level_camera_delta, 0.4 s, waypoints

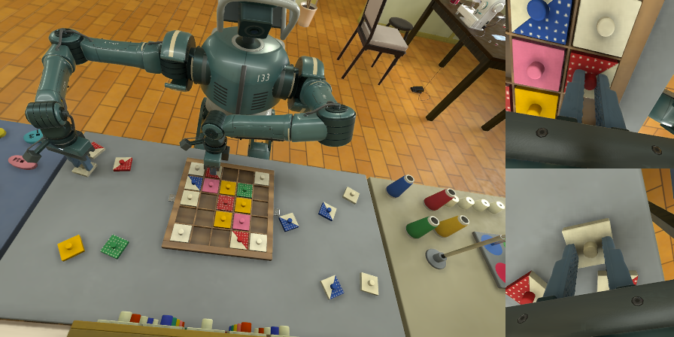R -429 680 433, -1 100 0, -97 0 25, 28. L -25 670 454, 0 100 0, 7 0 100, 13. Base. Camera 704, 13 81 57, 99 -16 0

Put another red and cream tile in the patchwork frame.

R500500500500500500472 L500500500500500500515 B500500500
